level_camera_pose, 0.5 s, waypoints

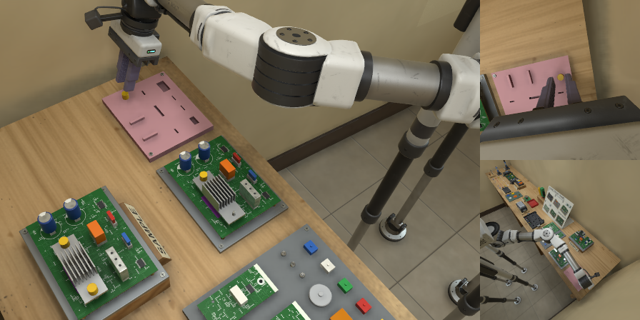R -185 713 718, -26 94 -21, -61 1 79, 21. Base. Camera 758, 5 80 60, 100 -7 0
R454678430474594479439501579021 B500500500

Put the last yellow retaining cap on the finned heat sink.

R454685429473594479439500579021
